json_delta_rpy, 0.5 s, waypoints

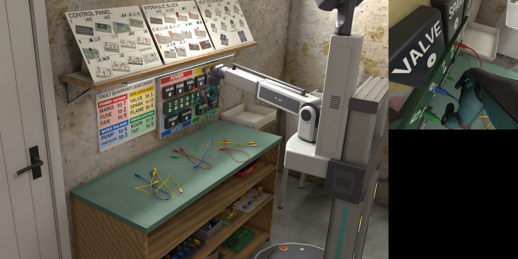R 811 -248 233, 44 42 -79, -6 -87 -49, 18, tips 17 21 105, 17 75 105, 7 34 84, -9 32 78, -18 32 69. Base. Camera -435 1900 1027, 48 -79 -37, -85 -53 2

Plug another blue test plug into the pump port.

{"arm": {"position": {"x": -110.7, "y": 48.5, "z": -5.6}, "rotation": {"roll": -2.3, "pitch": -2.7, "yaw": 20.4}, "grip": 0.21, "thumb": {"thumb_x": -0.4, "thumb_y": -0.9, "thumb_z": -0.1}, "index": {"index_x": 0.1, "index_y": -0.1, "index_z": -0.1}, "middle": {"middle_x": 0.0, "middle_y": 1.8, "middle_z": 2.6}, "ring": {"ring_x": -0.1, "ring_y": 0.0, "ring_z": -0.1}, "little": {"little_x": 0.0, "little_y": 0.3, "little_z": 1.6}}}
